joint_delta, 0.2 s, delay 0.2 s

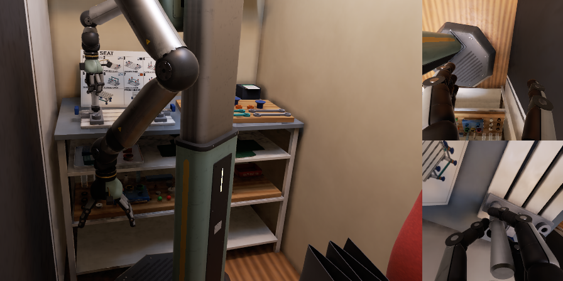R joints 82 18 -116 58 -61 7 -36, 624 -189 914, 0 0 -100, -98 18 0, 25, tips 0 -13 143, 23 0 143, 0 30 147, -23 -6 142. L joints -49 2 0 97 0 -48 -131, 75 251 671, 0 2 -100, 66 75 1, 126, tips 0 76 145, 23 -74 147, 0 -74 147, -23 -74 147. Torso joints 904. Base. Camera -645 889 1301, 47 -81 -35, -85 -52 6

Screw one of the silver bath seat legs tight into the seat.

R452520616479437425871485t500520491i500499501m500480495r500497500 B500500500
